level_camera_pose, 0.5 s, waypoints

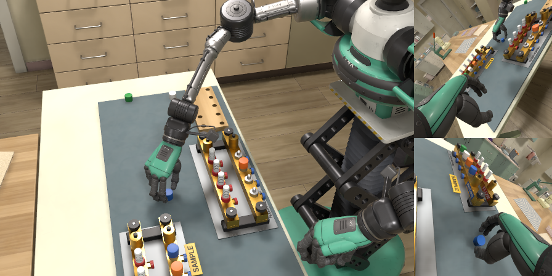R -107 912 856, 0 100 -1, -53 -1 -85, 34, tips 15 23 124, 24 73 125, 6 72 125, -10 40 66, -21 39 59. L 231 775 550, 0 100 1, 98 0 -20, 42, tips 15 -18 124, 24 -75 126, 6 -75 125, -9 -40 66, -21 -39 60. Base. Camera 945, 0 65 76, 100 0 0
R473728464500600499447499415034t500500500i500500500m500500500r500500500l500500500 L558694387500600501598500480042t500500500i500500500m500500500r500500500l500500500 B500500500

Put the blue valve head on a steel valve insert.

R473729464499600499447499415020t500506500i500491500m500491500r500500501l500500501 L558694387500600501598500480041i499501500
